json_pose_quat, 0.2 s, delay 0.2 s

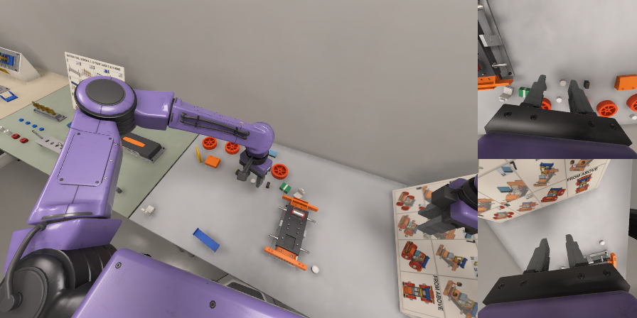R 410 -374 1075, 1 -3 -100, -97 26 -2, 34. L 468 78 965, -1 1 -100, 40 92 1, 46. Base. Camera 123 23 1522, 59 19 -79, 30 -95 0
{"right": {"position": [0.410, -0.374, 1.075], "rotation": [0.004, 0.609, -0.793, 0.014], "gripper": 0.034}, "left": {"position": [0.468, 0.078, 0.965], "rotation": [0.006, -0.202, -0.979, -0.005], "gripper": 0.046}, "base": [0.000, 0.000, 0.000]}

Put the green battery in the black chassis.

{"right": {"position": [0.410, -0.372, 1.062], "rotation": [0.000, 0.595, -0.804, 0.002]}, "left": {"position": [0.522, -0.036, 0.935], "rotation": [-0.001, -0.203, -0.979, 0.000]}}
